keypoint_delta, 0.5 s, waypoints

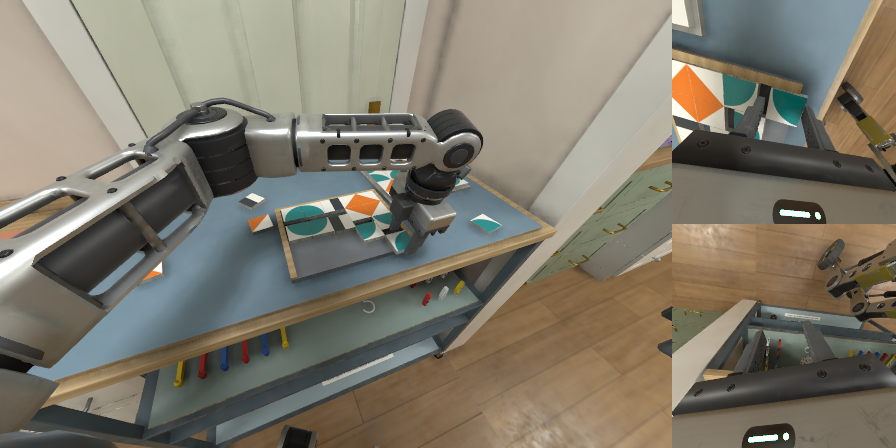R 406 270 111, -1 100 0, -77 0 -64, 52. L 135 320 319, -6 99 15, 33 16 -93, 52. Base. Head 10 42. Camera 368, 0 67 74, 100 0 0

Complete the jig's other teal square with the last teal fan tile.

R500500500 L496499511497502507498497506 B500500500
